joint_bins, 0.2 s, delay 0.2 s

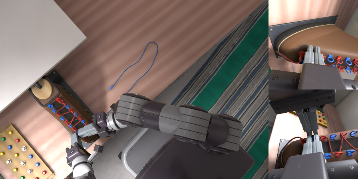R joints -29 48 40 100 -32 -76 -53, 391 139 961, 43 83 -36, 71 -7 71, 5. L joints 12 13 66 108 -31 -52 97, 398 173 958, 67 -29 -69, 70 -6 71, 5. Torso joints 808. Base. Camera 258 -5 2266, 8 -9 -99, -73 -69 0

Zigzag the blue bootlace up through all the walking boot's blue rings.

128 128 128 128 128 128 128 54 129 128 128 128 127 128 128 0 128 128 128 128
